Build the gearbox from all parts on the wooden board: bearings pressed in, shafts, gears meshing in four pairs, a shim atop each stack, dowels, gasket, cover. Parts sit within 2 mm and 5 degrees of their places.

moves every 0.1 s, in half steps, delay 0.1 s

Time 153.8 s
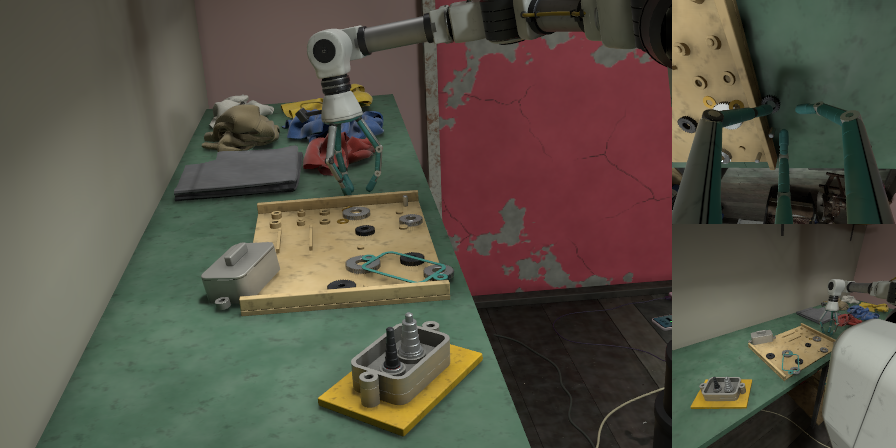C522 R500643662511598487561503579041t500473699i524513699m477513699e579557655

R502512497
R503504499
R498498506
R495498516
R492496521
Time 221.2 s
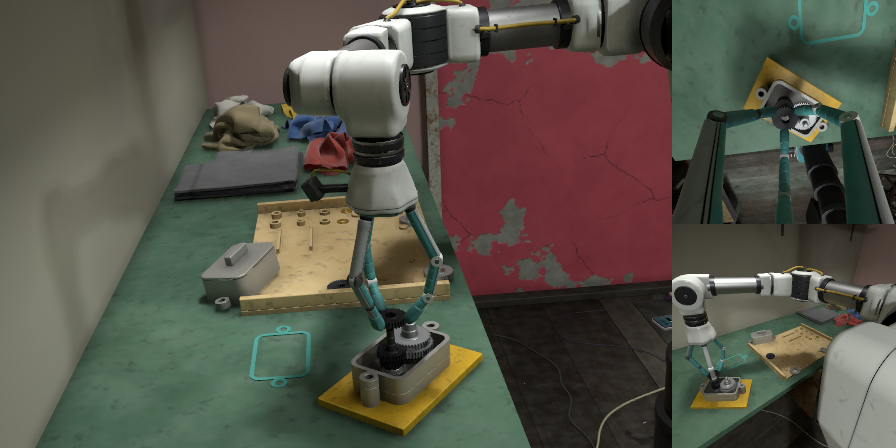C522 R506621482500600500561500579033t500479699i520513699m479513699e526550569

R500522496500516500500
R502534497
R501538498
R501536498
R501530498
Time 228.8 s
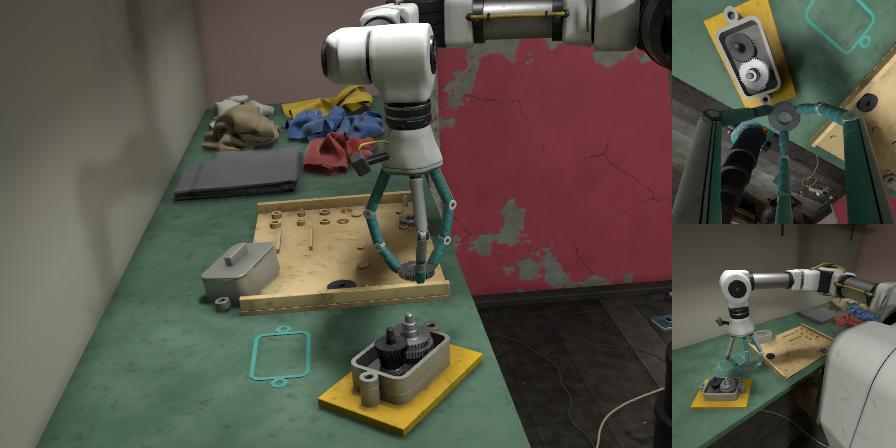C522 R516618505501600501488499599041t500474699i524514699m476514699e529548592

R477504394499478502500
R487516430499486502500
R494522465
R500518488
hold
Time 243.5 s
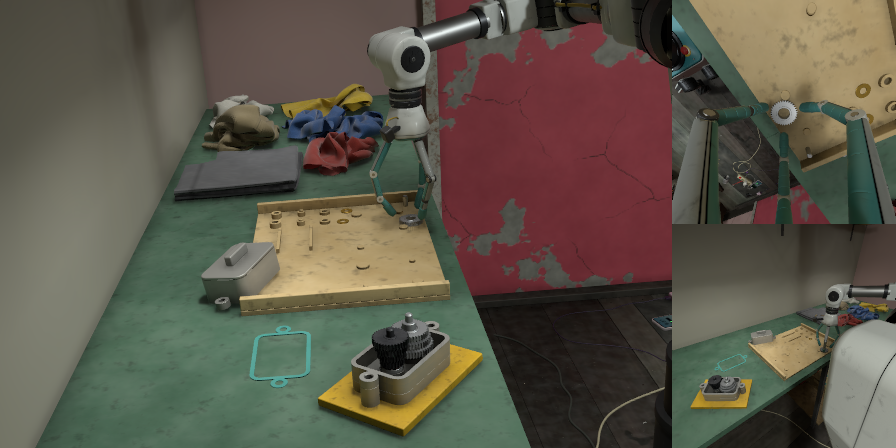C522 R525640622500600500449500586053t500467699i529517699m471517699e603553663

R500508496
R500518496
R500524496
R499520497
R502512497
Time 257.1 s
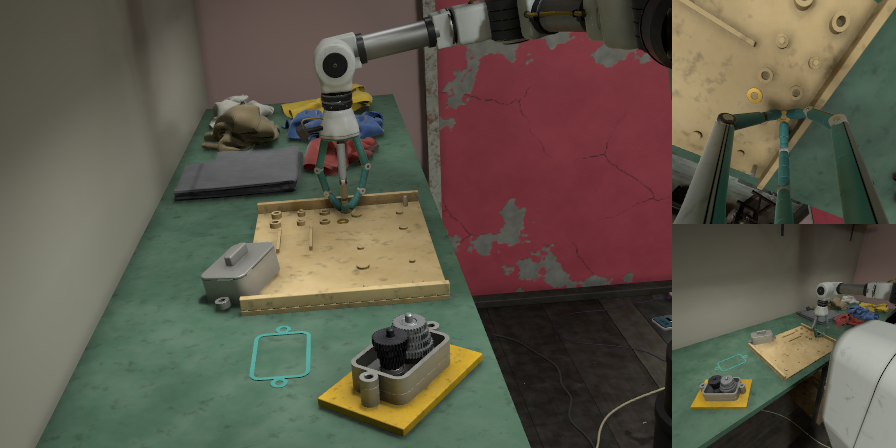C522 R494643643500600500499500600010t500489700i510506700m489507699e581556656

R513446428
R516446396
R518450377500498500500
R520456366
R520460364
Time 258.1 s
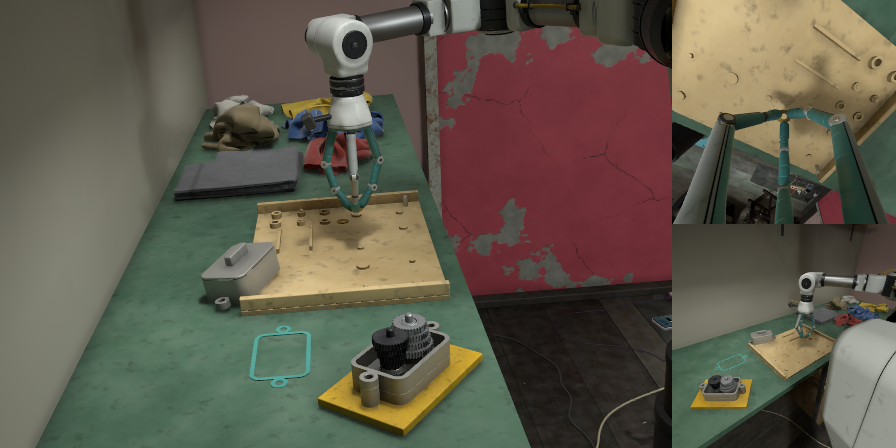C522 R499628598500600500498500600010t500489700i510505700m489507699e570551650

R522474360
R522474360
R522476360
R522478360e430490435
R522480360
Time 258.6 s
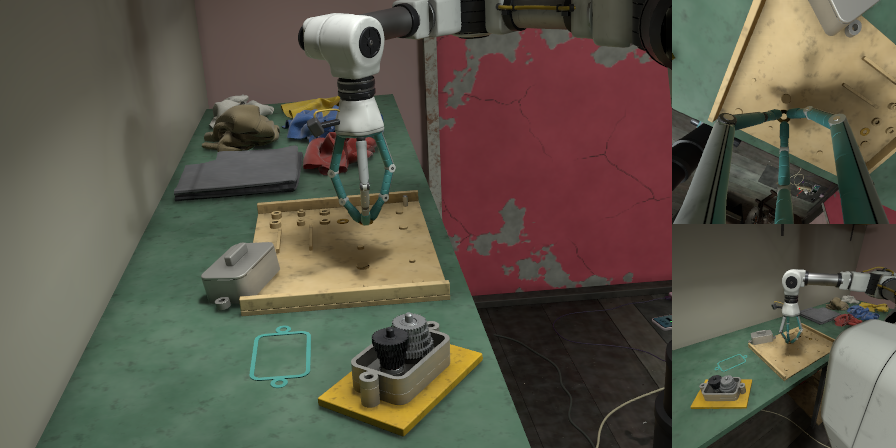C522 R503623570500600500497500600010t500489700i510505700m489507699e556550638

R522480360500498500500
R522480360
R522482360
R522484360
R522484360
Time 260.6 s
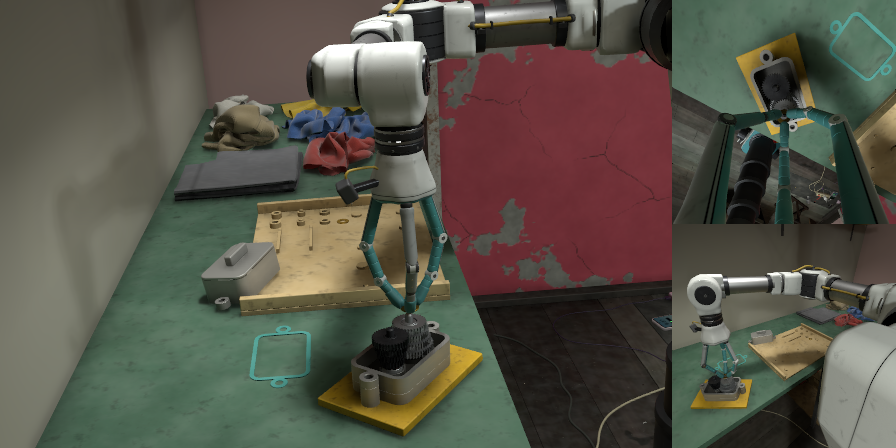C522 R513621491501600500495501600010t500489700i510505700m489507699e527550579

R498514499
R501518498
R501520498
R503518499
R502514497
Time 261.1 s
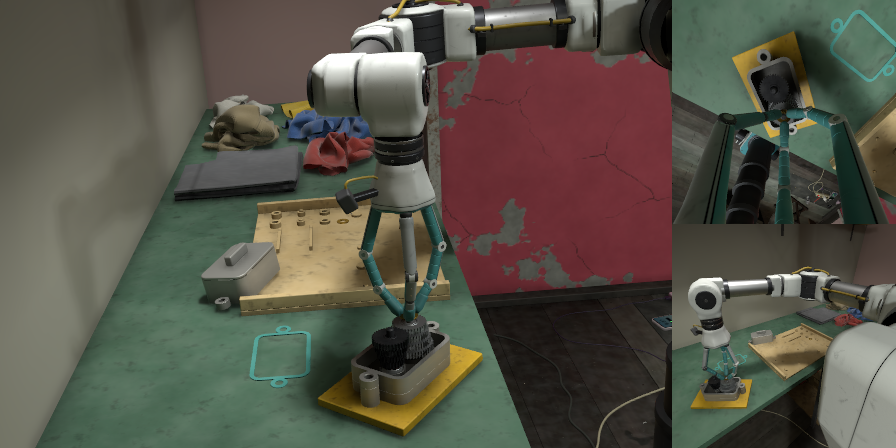C522 R513625491500600500495500600010t500489700i510505700m489507699e527552578

hold
hold
R503500499
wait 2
R501500498501502498500t500507497i491495496m508495497
Rt500502498i497499498m503498498
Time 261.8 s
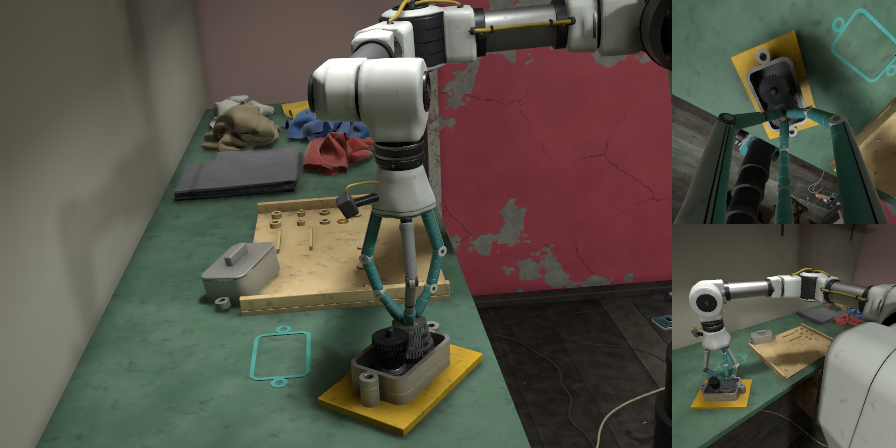C522 R513625491500600500495500600010t500489700i510505700m489507699e527552578

Rt500495500i503502500m498501500
Rt500493500i505503500m496502500
R504496498t500493501i506504501m495502501
R504492498
R502480497i501501500
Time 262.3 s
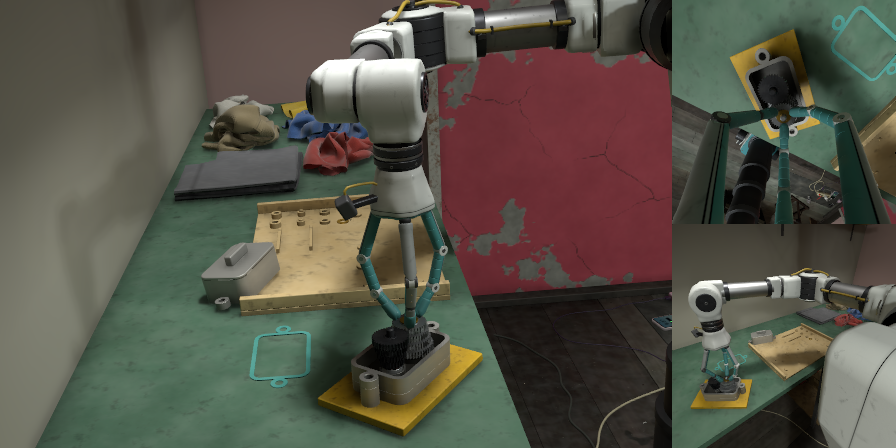C522 R513625491501600501495499600022t500482700i516509700m485509700e527552578

R501468503t500501500
R496464528500502500500
R492470558500506500500e508478559
R485480595500512500500e515484590
R483490617500516500500
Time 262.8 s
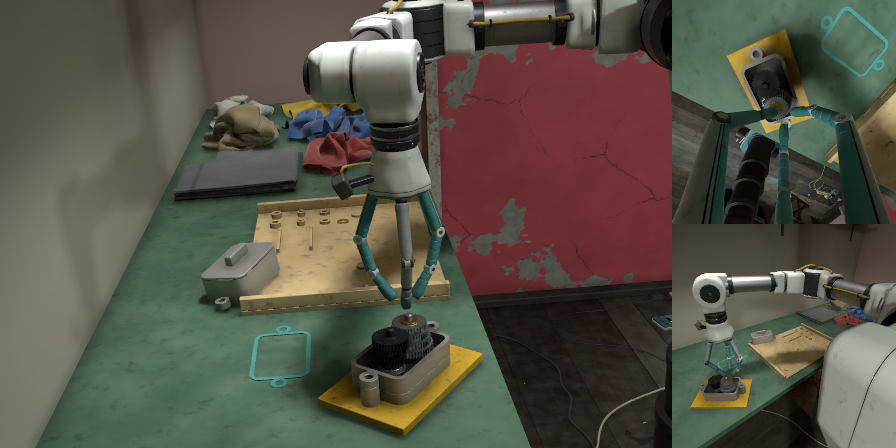C522 R512620499501600500498500600022t500483700i515509700m485509700e528548586

R482496630500518500500
R480502636502518501500
R480504636502518501500
R480506636503518499500
R480508634501518498500
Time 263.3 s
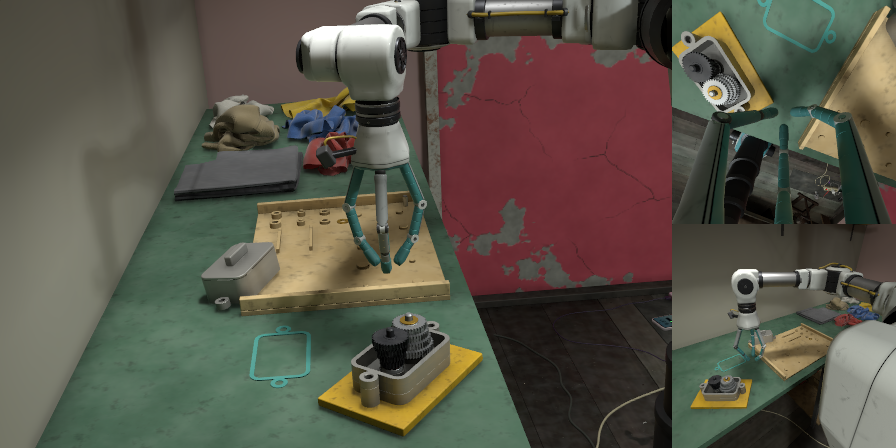C522 R507620527500600500511500599022t500483700i515509700m485509700e536549611

R480510634501518498500
R480512634500518500500
R481512635502518501500
R480512636502518501500
R480514636502518501500
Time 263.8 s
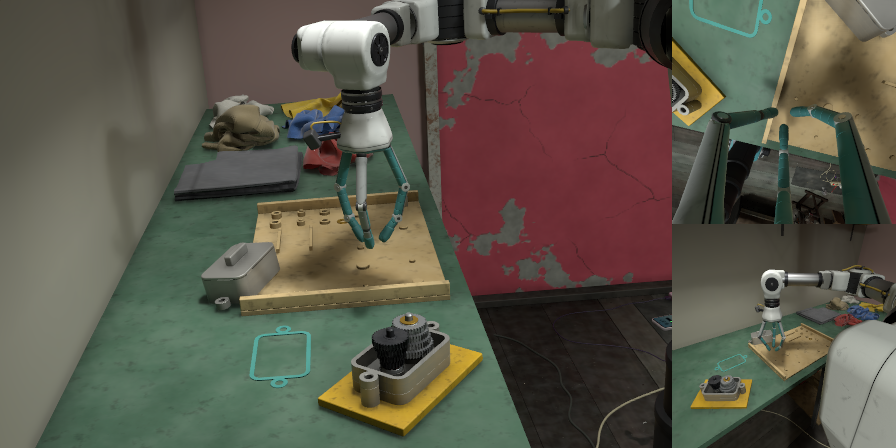C522 R503623555500600500524500597022t500483700i515509700m485509700e549550631

R479514635500520500500
R480516634500520500500e567502566
R480516634500520500500
R480516634502518501500
R480518634502518501500
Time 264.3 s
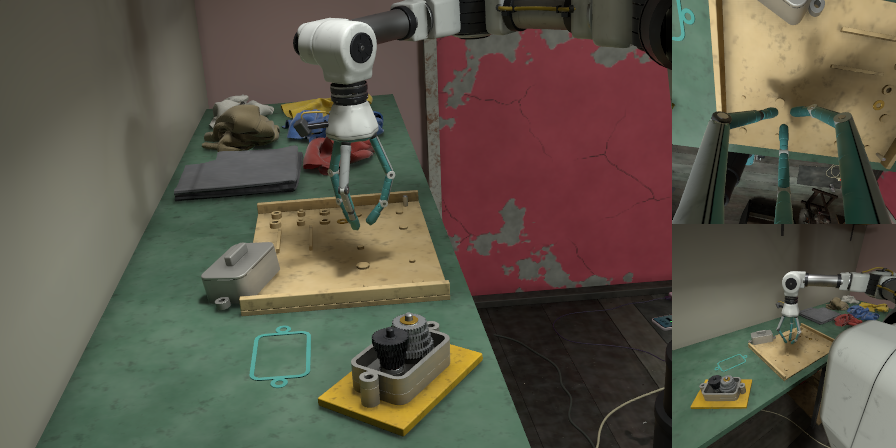C522 R498627586500600499538500592022t500483700i515509700m485509700e563551645

R480520634502518501500
R480522634502518501500
R481522635502518501500
R482526633502518501500
R482528630502518501500
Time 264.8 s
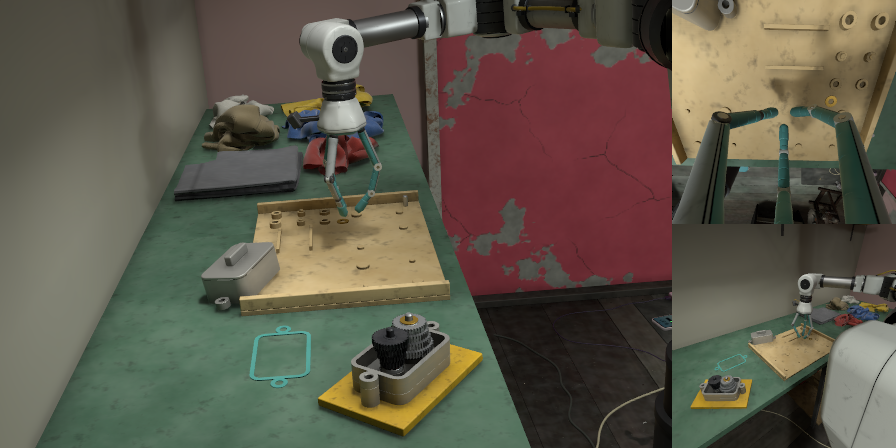C522 R495632612500600500549500587022t500483700i515509700m485509700e574553652

R482532614502516501500e525508513
R486536593500514500500e516508508
R493534557
R496528528
R500518507
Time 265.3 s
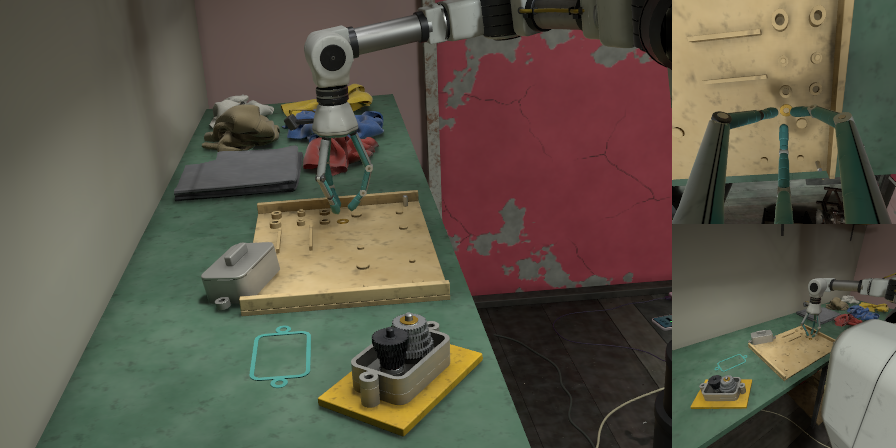C522 R492639630501600499556500583022t500483700i515509700m485509700e577555654

hold
R502500497502500501500
hold
hold
hold
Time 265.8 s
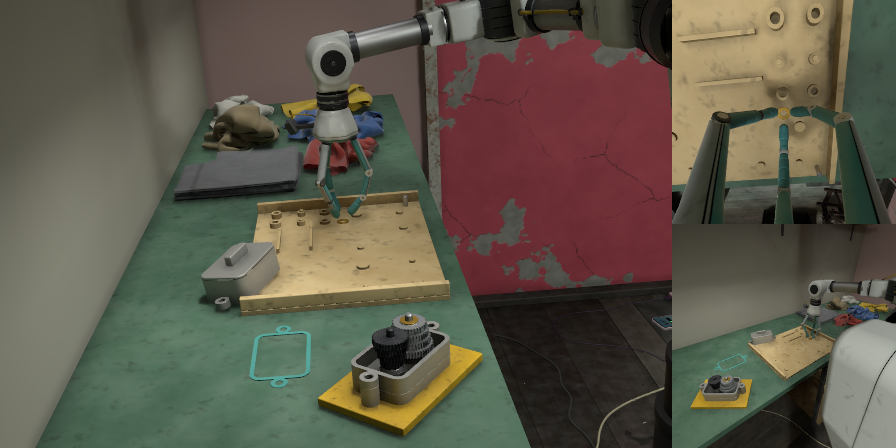C522 R492640630500600500556500583022t500483700i515509700m485509700e577555654

hold
R502508497
R502518497
R502524497
R501520498
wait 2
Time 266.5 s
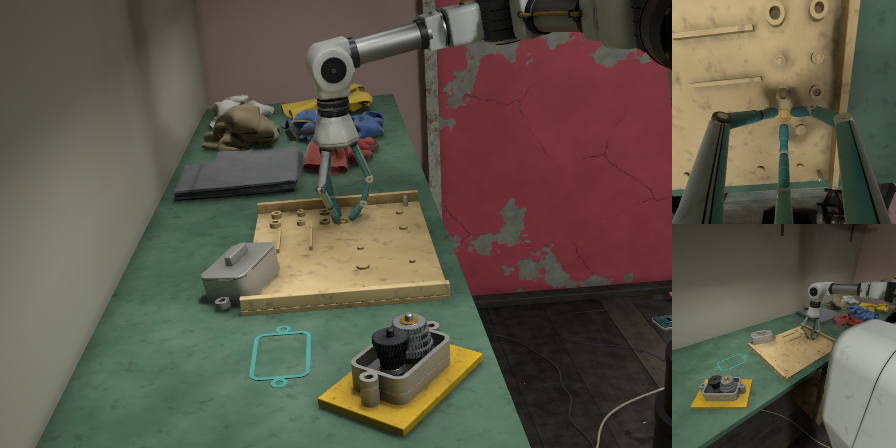C522 R492644630500600500556500583022t500483700i515509699m484509700e577557654

Rm501500500
R501502498t500499500
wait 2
Rt500505500i496498500m504498500
hold
Rt500505500m504498500
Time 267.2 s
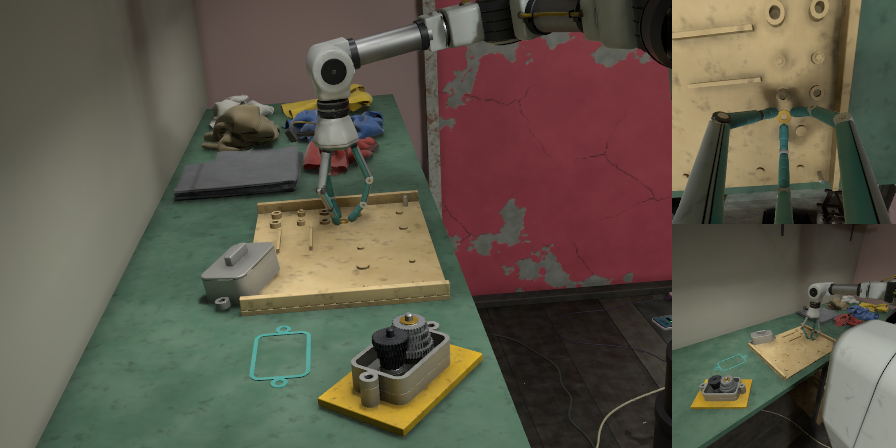C522 R492644630500600500556500583016t500486700i513508699m487508699e577557654

Rt500505500i496498500m504498500
Rt500505500i496497500
Rt500505500m504497500
Rt500505500i495497500m505497500
Rt500501500i499499500m501499500
Rt500505497i494496497m506496497
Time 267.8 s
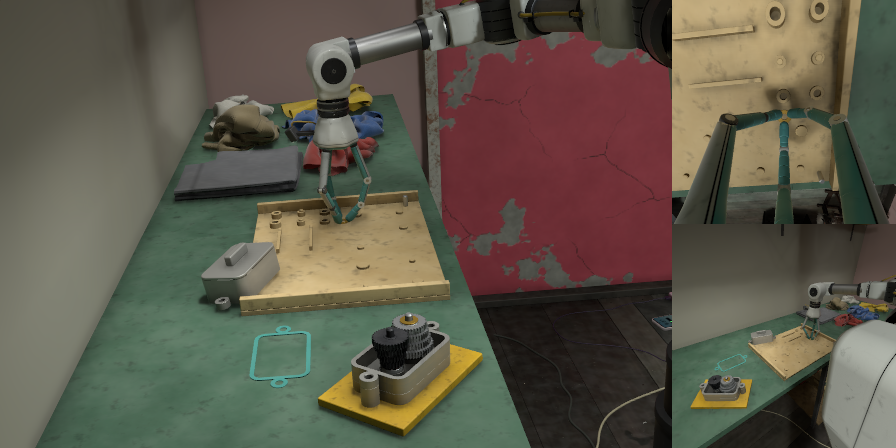C522 R492644630500600500556500583010t500491700i511506700m489507700e577557654

Rt500508497i490494496m510494496
Rt500508497
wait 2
R504490493
R505476482
R508462450
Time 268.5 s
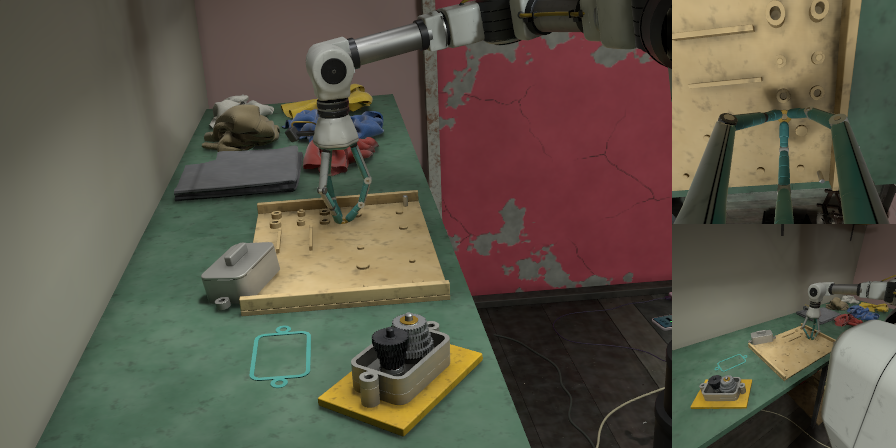C522 R492643629500600500556500583010t500491700i510506700m489507700e577556654

R510452417
R515452386
R517456369
R516460361500498500500e458490473
R516464359e451488469
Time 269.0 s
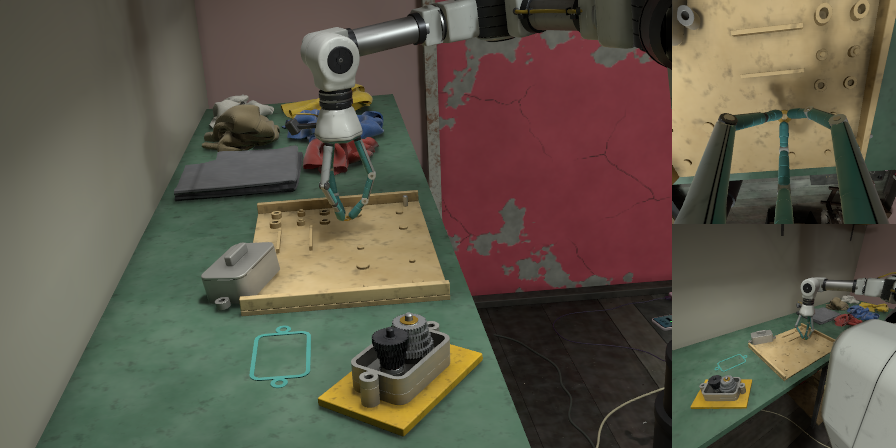C522 R494634608500600500556500583010t500491700i510506700m489507700e572554651

R517466357
R520468356
R518468358
R518470358
R518472358498498499500
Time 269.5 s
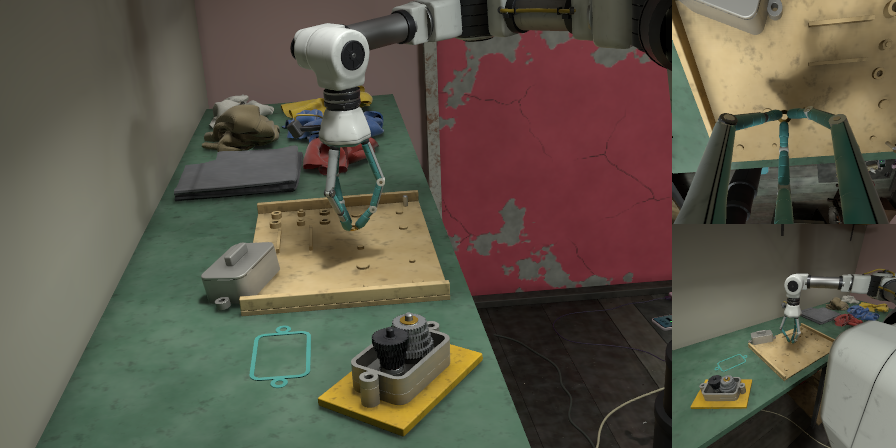C522 R497628579500600500556500583010t500491700i510506700m489507700e559552642

R517472357
R518474355e432490424
R518474355
R520476356
R518476358500498500500
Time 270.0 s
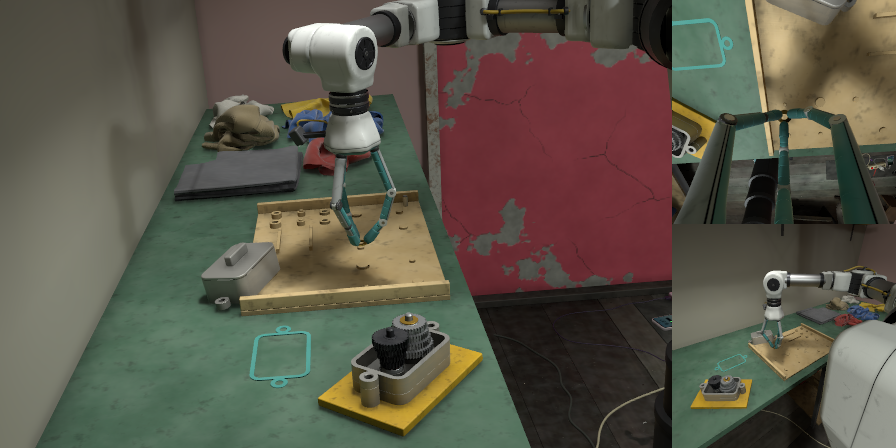C522 R500623549500600500555500584010t500491700i510506700m489507700e545550626

R517478357
R518478355
R518480355
R520480356
R520482356
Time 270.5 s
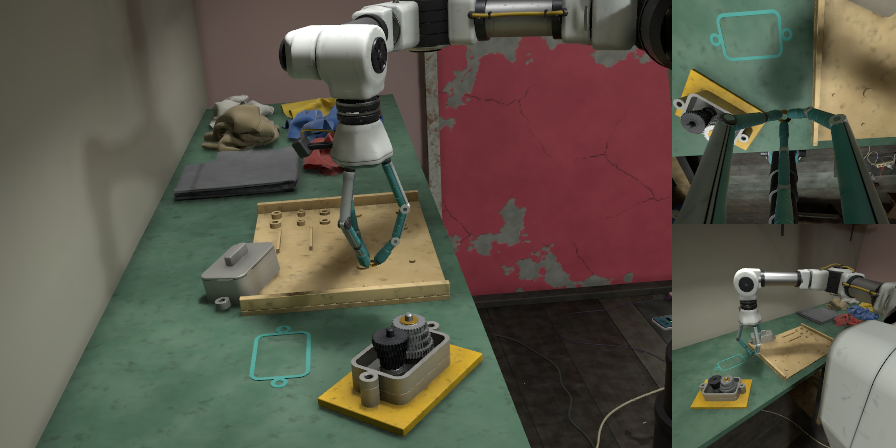C522 R503619520500600500554500584010t500491700i510506700m489507700e532549603

R518484355
R518488355499498502500
R518492358
R516500373
R515508394
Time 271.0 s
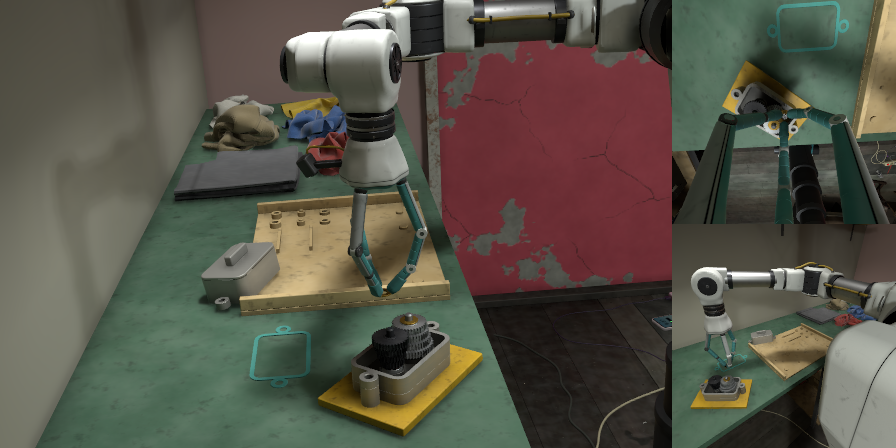C522 R506617491500600500553500585010t500491700i510506700m489507700e527548577

R509516430
R506520464
R503516488
hold
hold
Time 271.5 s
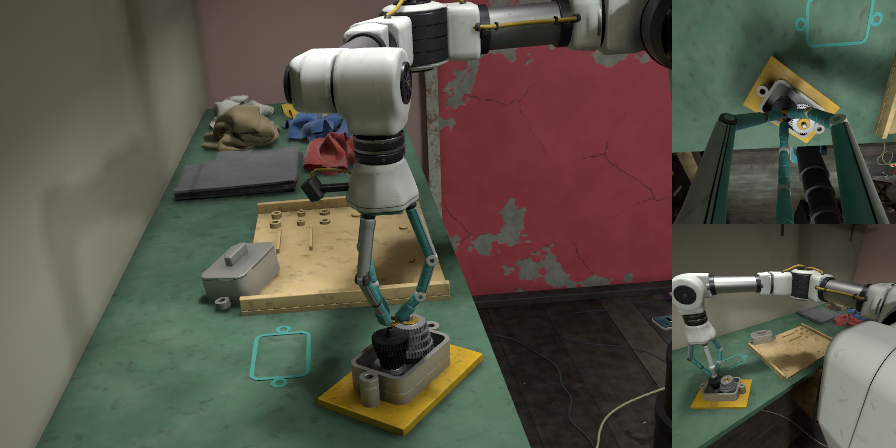C522 R506621482500600500553500585010t500491700i510506700m489507700e526549569

hold
R501504498501500498500
R499508497
R499514497
R499516497
R501518498
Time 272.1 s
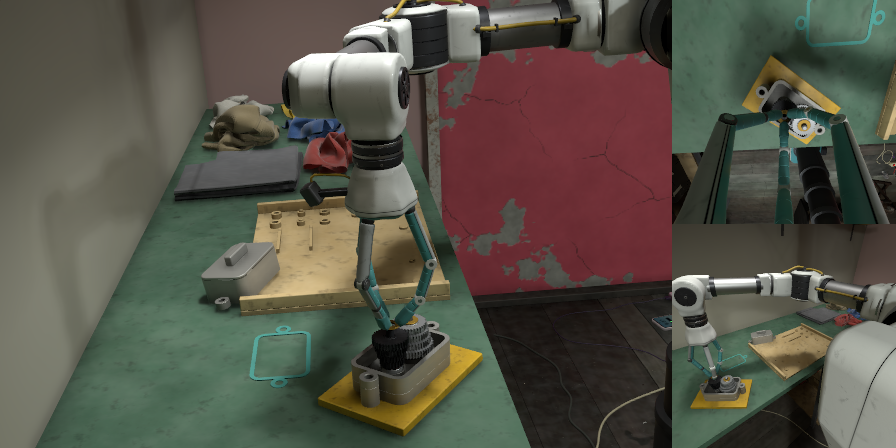C522 R506622482501600500553499585010t500491700i510506700m489507700e526551568

R503518499
R504514498
hold
hold
hold
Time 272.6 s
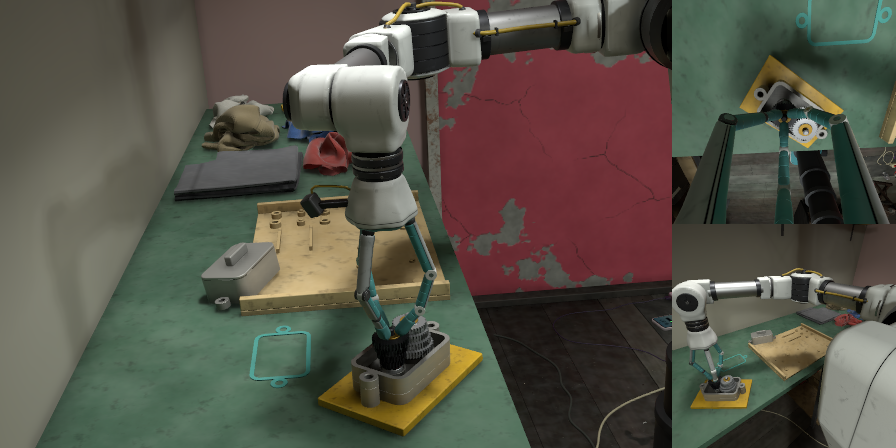C522 R506625482501600500553500585010t500491700i510506700m489507700e526552569

R501500498t500507498i492495497m509495497
Rt500502499i496497498m505497498
Rt500497499i501500499m500500499
Rt500495500i503501500m499501500
R502498497t500495500m498502500
R503492499i503502500
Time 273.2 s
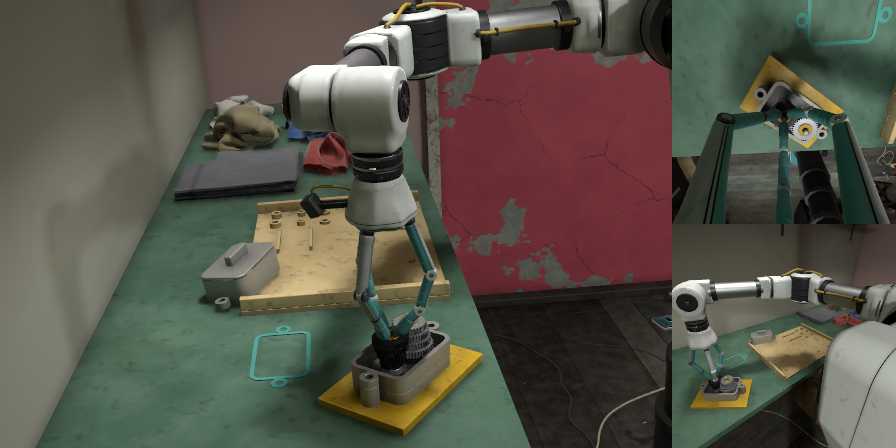C522 R506625482501600500553500585013t500487699i511506699m489506699e526552568

R502478501i501501500
R504464509
R505462536500496500500
R509468572500492500500
R512480609502490501500
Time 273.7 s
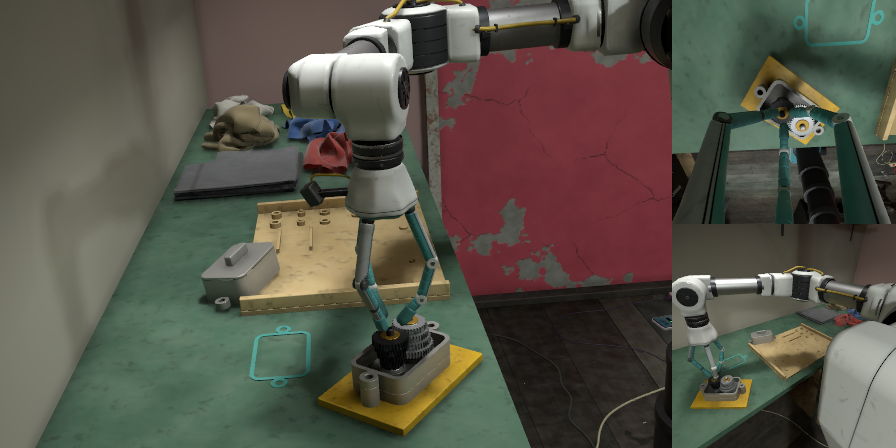C522 R507621485501600500553500585018t500485699i513508699m487508699e526549574

R514488632500488500500
R515494642501486498500
R515498644501484498500e532496636
R517502643501484498500
R517502643503486499500
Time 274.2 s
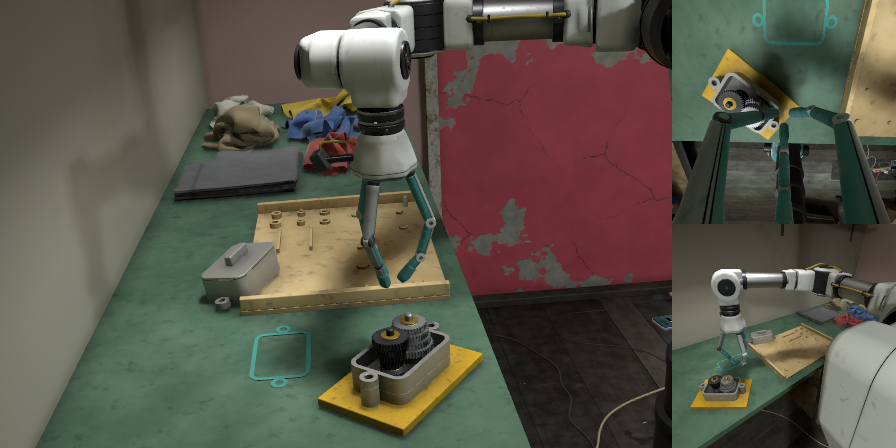C522 R509619513500600500544500590018t500485699i513508699m487508699e532548602

R518504644501486498500
R518506644503486499500
R518506644501484498500
R517508643501484498500
R517508643501486498500
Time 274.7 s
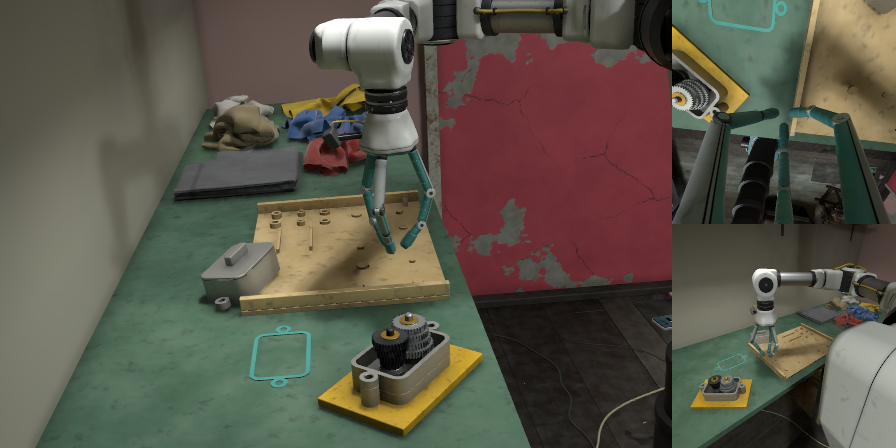C522 R513620546500600500533500594018t500485699i513508699m487508699e546549628

R517508643502486501500
R517508643502486501500e604500601
R517508643502484501500e606498590
R517510643501484498500e610500584
R515512642501486498500e610502574
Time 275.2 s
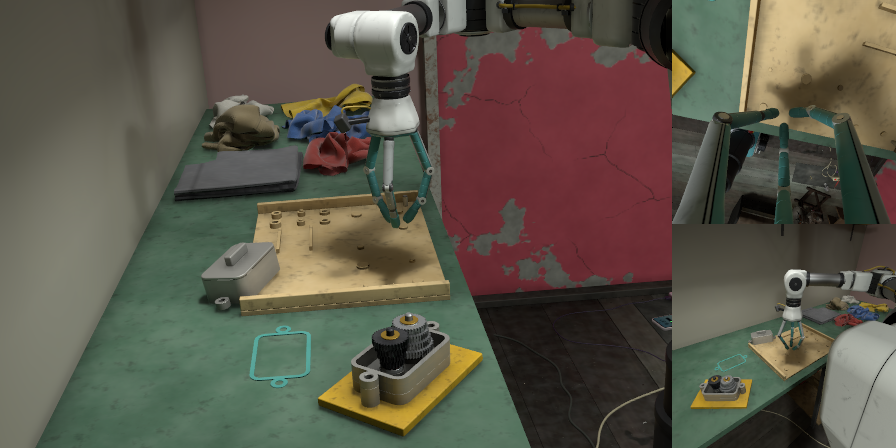C522 R516622573500600500524500597018t500485699i513508699m487508699e567550648

R515512642500486500500
R517514643502486501500
R517514643502486501500
R517516643502486501500
R517516643500486500500
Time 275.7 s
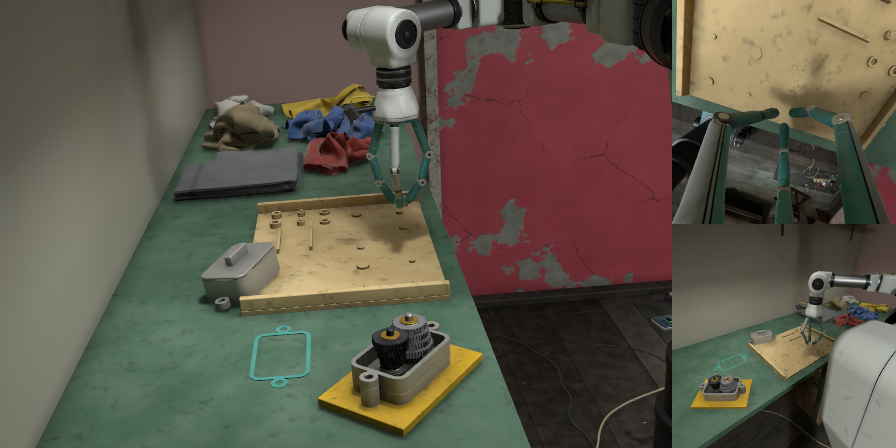C522 R519626603500600500514500599018t500485699i513508699m487508699e590551660

R517518643500484500500
R517520643500484500500
R516524640502484501500
R513526629502486501500
R512530612502488501500
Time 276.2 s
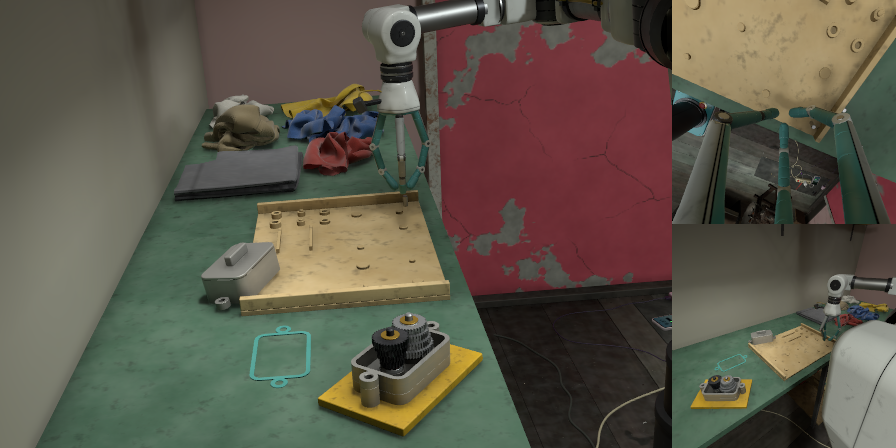C522 R523631635500600499502501600018t500485699i513508699m487508699e607551664

R510532575
R506532539
R504520512
hold
hold
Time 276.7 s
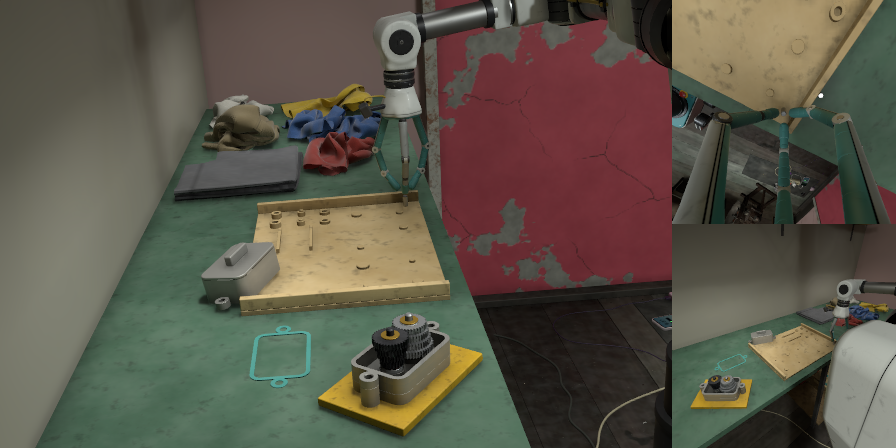C522 R524637645500600499499501600018t500485699i513508699m487508699e611552665

hold
R501498498
hold
R501504498
R500514496
R502522494
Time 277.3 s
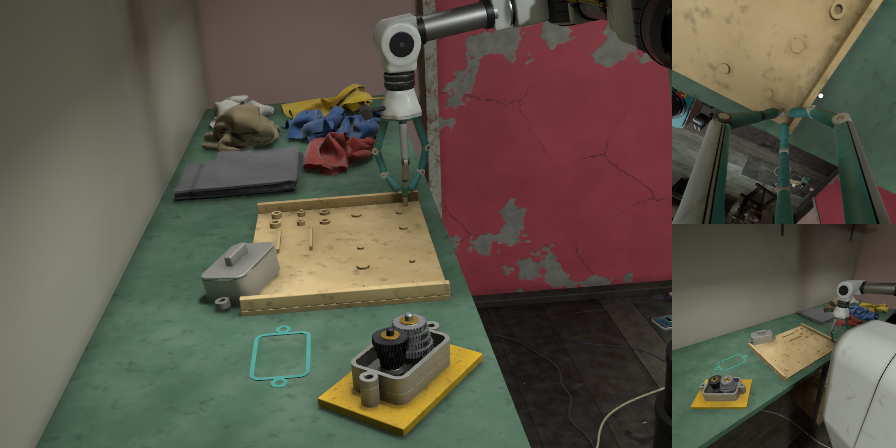C522 R524638646500600500499500600018t500485699i513508699m487508699e610552665

R500522496
R502516497
hold
hold
R501498498
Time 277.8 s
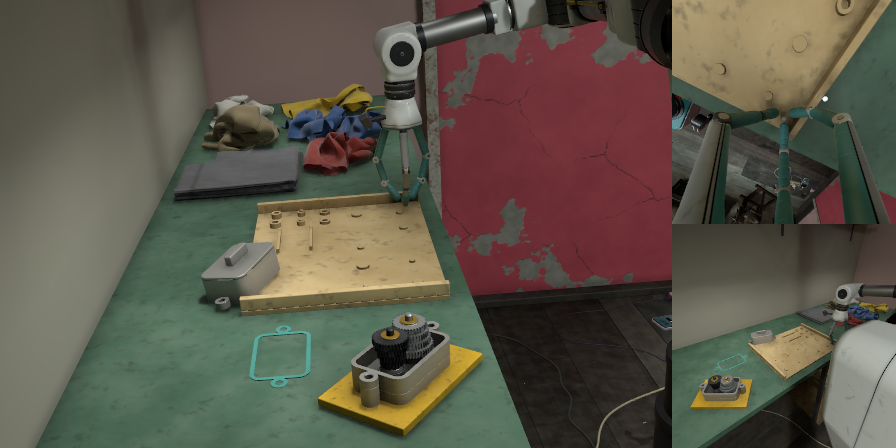C522 R524642645500600500499500600018t500485699i513508699m487508699e610553665

R501498498
hold
Rt500502500i498499500m502499500
Rt500504500i496497500m504497500
Rt500504500
Rt500504500i496497500m504497500
Rt500504500i496498500m504498500
Rt500505500i496498500m505498500
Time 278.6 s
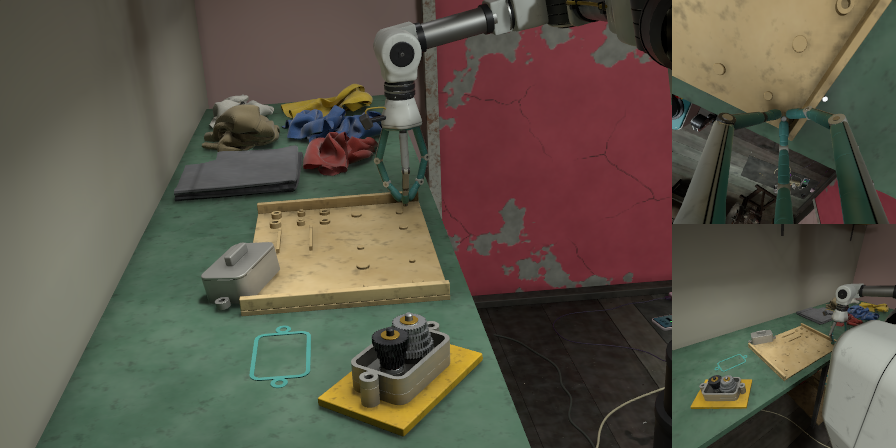C522 R524642645500600500499500600008t500490700i509505700m491505700e610553665

Rt500502499i497498498m504498498
Rt500506497i491495496m509495496
Rt500509495i486492493m514491493
Rt500510496
R502494497
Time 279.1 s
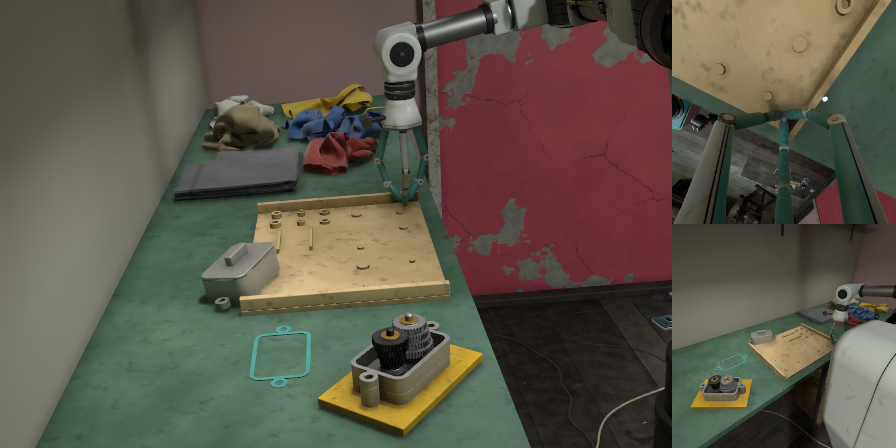C522 R524642645500600500499500600005t500491698i508504699m492504699e610553665

R503484492
R502472482
R501462453500496500500
R501460420501492498500e478492498
R499462388501488498500e465494495
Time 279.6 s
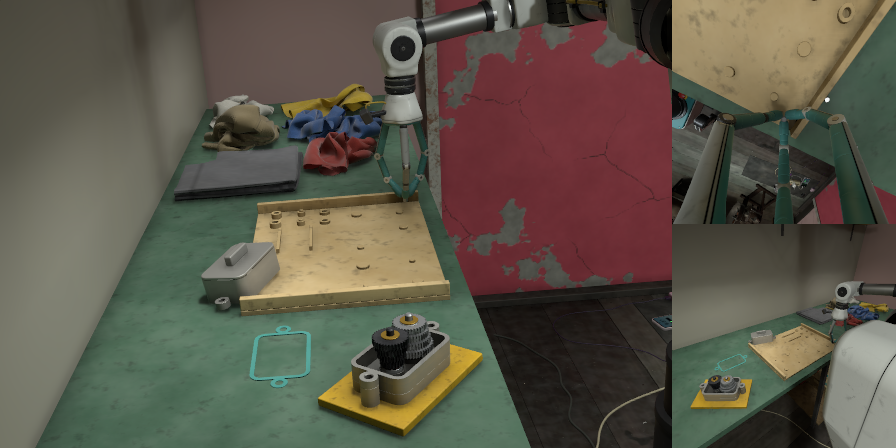C522 R524637639500600500497500600005t500491698i508504699m492504699e609552665

R500466372501486498500e453494492
R501470363500484500500
R502474362500484500500
R501476359500484500500
R501478359498484499500
